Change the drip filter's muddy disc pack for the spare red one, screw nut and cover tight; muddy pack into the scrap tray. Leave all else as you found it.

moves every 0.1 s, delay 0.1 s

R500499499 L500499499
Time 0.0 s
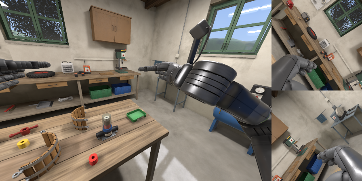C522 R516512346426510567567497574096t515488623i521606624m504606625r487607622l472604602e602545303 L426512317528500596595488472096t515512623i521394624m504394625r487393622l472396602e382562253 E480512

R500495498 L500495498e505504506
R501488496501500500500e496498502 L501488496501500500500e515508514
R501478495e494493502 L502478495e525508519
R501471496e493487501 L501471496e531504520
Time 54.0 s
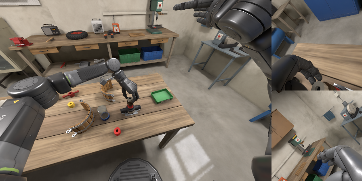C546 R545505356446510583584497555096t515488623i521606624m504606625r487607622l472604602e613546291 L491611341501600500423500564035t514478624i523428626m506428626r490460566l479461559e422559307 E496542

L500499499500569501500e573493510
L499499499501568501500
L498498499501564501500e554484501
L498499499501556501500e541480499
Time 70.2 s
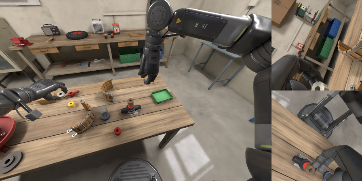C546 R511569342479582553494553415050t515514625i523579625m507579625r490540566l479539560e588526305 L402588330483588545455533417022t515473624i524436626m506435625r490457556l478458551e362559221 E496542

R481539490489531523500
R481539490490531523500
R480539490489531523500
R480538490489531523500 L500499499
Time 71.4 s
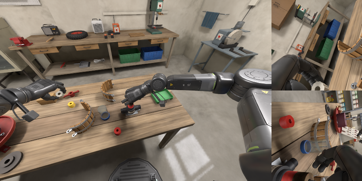C546 R492615339471583548414500448050t515514625i523579625m507579625r490540566l479539560e595555306 L401588330482588545455533417022t515473624i524436626m506435625r490457556l478458551e361559221 E496542

R501506500
hold
hold
R501499500
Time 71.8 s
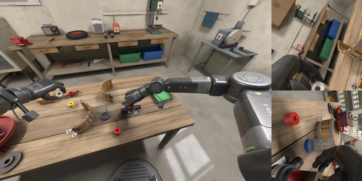C546 R491618340471583548414500448050t515514625i523579625m507579625r490540566l479539560e595556307 L401588330482588545455533417022t515473624i524436626m506435625r490457556l478458551e361559221 E496542

hold
L503499500
hold
hold
hold
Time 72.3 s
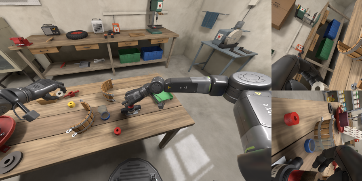C546 R491618340471583548414500448050t515514625i523579625m507579625r490540566l479539560e595556307 L402588330482588545455533417022t515473624i524436626m506435625r490457556l478458551e361558221 E496542

Rt500503500i500498500m500498500
Rt500506500i500495500m500495500
hold
Rt500505500i500495500m500495500
Rt500505500i500495500m500496500
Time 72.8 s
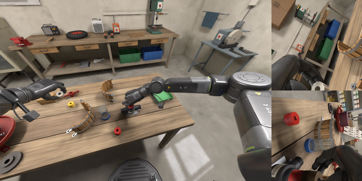C546 R491618340471583548414500448040t515519625i523574625m507574625r490540566l479539560e595556307 L402588330482588545455533417022t515473624i524436626m506435625r490457556l478458551e361558221 E496542

Rt500499500i500495500m500496500
Ri500495500m500496500
Rt500503499i500499500m499500500
Rt501512498i500498499m500498499r500500498l500500498
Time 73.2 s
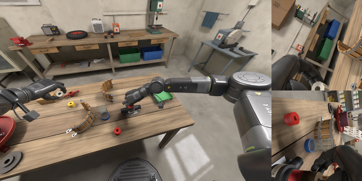C546 R491617340471583548414500448037t515518625i524570626m506570625r490540566l479539560e595556307 L402588330482588545455533417022t515473624i524436626m506435625r490457556l478458551e361558221 E496542

Rt501519496i499495498m500496498r500500497
R501498500t501520496i499492498m500493498r500500497l501500497
R501488499t501518496r500500497
R500475499r500500497l501501497
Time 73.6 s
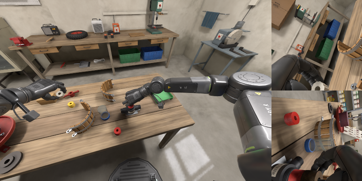C546 R491617340471583548414500448034t515522624i524570625m506571625r490540563l479539557e595556306 L402588330482588545454533417022t515473624i524436626m506435625r490457556l478458551e361558221 E496542

R500463499m500493498r500500497
R503459500500501500500r500500497l500500498
R517464508499505500500r500500497l500500498
R535473519499509500500
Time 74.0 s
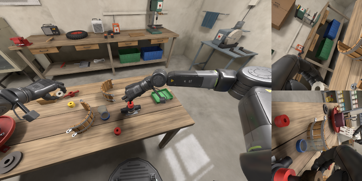C546 R493603341472583549413500450033t515522624i524570625m507571625r490540559l479540554e598549305 L402588330483588545455533417022t515473624i524436626m506435625r490457556l478458551e361558221 E496542

R552486529499513500500i499491498r500501498l500501498
R561494534499515500500
R565499536499516500500 L502498500
R564500536499516499500r500501499l500501499
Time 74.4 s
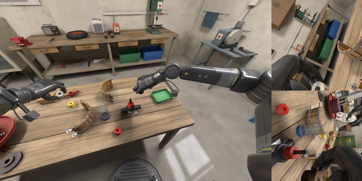C546 R514599353481584552406500466033t515522624i524570625m507571625r490541558l478541552e609549296 L402588330482588545454533417022t515473624i524436626m506435625r490457556l478458551e361558221 E496542

R564500536500516499500
R564501536501516499500e519500480 Lt501481494i499512496
R564506535501516500500r499501499l500500499
R560514534501515500500
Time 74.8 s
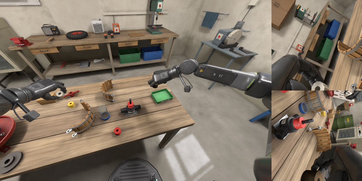C546 R536600364491584554401500484033t515522624i524570625m507571625r490542557l478542552e615550290 L402588331482588545455533417022t514473624i524436626m506435625r490457556l478458551e361558221 E496542

R550532528501513500500
R535547520502509500500
R519549510 Lt503480494
R508540504501502500500
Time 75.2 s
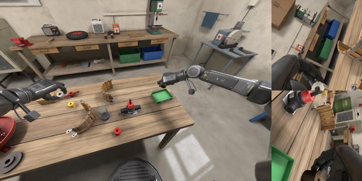C546 R554616374500583556400500499033t515522624i524570625m507571625r490542556l478542551e618558287 L402588331482588545454533417022t514473624i525437625m506435625r490457556l478458551e361558221 E496542

R501522500
R499509499
hold
Lt504480494
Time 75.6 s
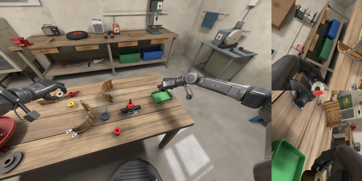C546 R554622375500583556400500500033t515522624i524570625m507571625r490542556l478542551e617560287 L402588331482588545455533417022t514473624i525437625m506435625r490457556l478458551e361558221 E496542

hold
hold
hold
hold
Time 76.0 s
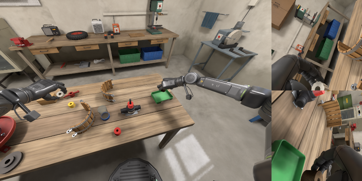C546 R554622375500583556400500500033t515522624i524570625m507571625r490542556l478542551e617560287 L402588331482588545455533417022t515473624i525437625m506436625r490457556l478458551e361558221 E496542

R501498500
hold
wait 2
R502513498
R503527496
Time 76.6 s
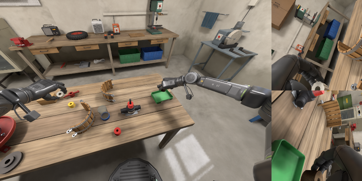C546 R554622375500583556400500500033t515522624i524570625m507571625r490542556l478542551e617561287 L402588331482588545455533417022t515473624i525437625m506436625r490457556l478458551e361558221 E496542

R503540496
R502541498
R501534500
R501524500
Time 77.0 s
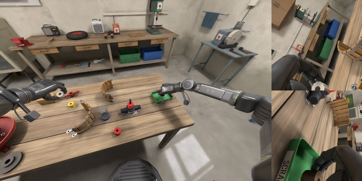C546 R555636374500583556400500500033t515522624i524570625m507571625r490542556l478542551e616566287 L402588331482588545454533417022t515473624i525437625m506436625r490457556l478458551e361558221 E496542

R500511500 Lt504480494i497511496m500509496
hold
Rt502517496m499492497r500501499
hold
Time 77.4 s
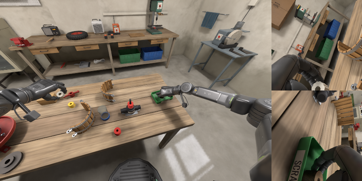C546 R555641374500583556400500500033t515522624i524570625m506571625r490542556l478542551e615570288 L402588331482588545455533417022t516474624i524436625m506436625r490457556l478458551e361558221 E496542

hold
Rt501509498i499496499m500496499
Rt499500500i501500500m501500500r500499500
Rt500499500i500501500m501501500
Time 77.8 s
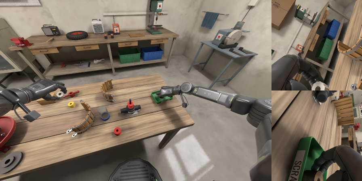C546 R555640374500583556400500500034t515522624i524571625m506570625r490543556l478542551e615570288 L402588331482588545455533417022t516474624i524436625m506436625r490457556l478458551e361558221 E496542

R501497499t500499500i500502500m500502500
R501486498t500499500i500502500m500502500
R500473496t500498500i500503500m500503500
R499457493t500493500i500507500m500507500r500498502l501499503
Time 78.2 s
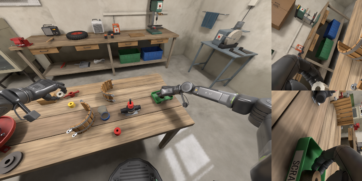C546 R555636373500583556400500500039t515519624i524573625m507574625r490542556l478542551e616567287 L402588331482588545454533417022t516474624i524436625m506436625r490457556l478458551e361558221 E496542

R497449488500499500500t500494500r500499506l500499503 Lt501480494m500508497
R491445482500497499500r500499505l501498506
R482449474499494499500i500502500m500502500l500499504e509473491
R470459465499490499500r500501504l500500502e507477492
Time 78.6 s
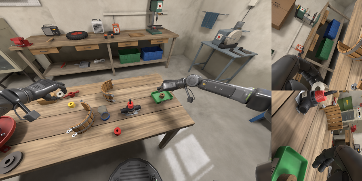C546 R552617367499583556400501496051t515514624i524580625m507580625r490540561l478540556e620557283 L402588331482588545454533417022t516474624i524436625m506436625r490457556l478458551e361558221 E496542

R461470458499487499500l500500502
R454480452500484498500
R452486450500483498500r500500502
R451489450500483499500l501500501
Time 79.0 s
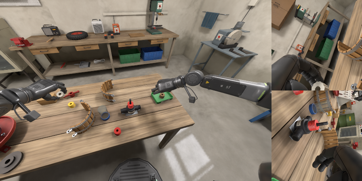C546 R535608351490583555403503478052t515513624i524580625m507580625r490541565l478540558e621552283 L402588331482588545455533417022t515474624i524436625m506436625r490457556l478458551e361558221 E496542

R450491450499483499500r500499501l501500501
R449493450499483499500r500499501
R449494450499483499500l500500501e480491523
R450496450498482500500e477491525
